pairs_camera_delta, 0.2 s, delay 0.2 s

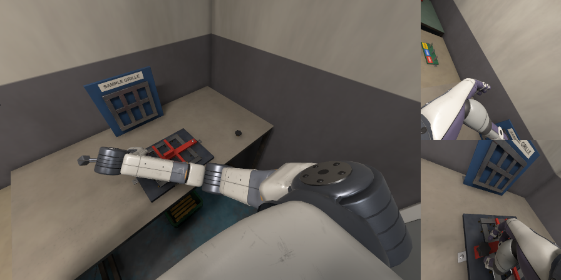R -301 111 659, -2 67 74, -1 -74 67, 21, tips 8 22 123, 18 71 126, 7 45 63, -10 43 56, -22 42 51. L -459 -49 290, -10 -67 74, 97 -22 -7, 96, tips 15 12 123, 21 -106 124, 4 -106 125, -13 -107 122, -28 -104 102. Base. Head -37 48. Camera 645, 0 -67 -74

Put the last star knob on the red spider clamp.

R: position x=+69 y=-47 z=+7 rotation rx=-0.4 ry=-2.8 rz=-3.5 grip=+8 thumb thumb_x=+6 thumb_y=-6 thumb_z=+1 index index_x=-2 index_y=+6 index_z=+0 middle middle_x=+0 middle_y=-1 middle_z=+10 ring ring_x=+0 ring_y=-2 ring_z=+5 little little_x=+0 little_y=-1 little_z=+7 | L: position x=+0 y=+0 z=+0 | base forward=+0 left=+0 turn_left=+0.0 | head pan=+0.1 tilt=+0.0
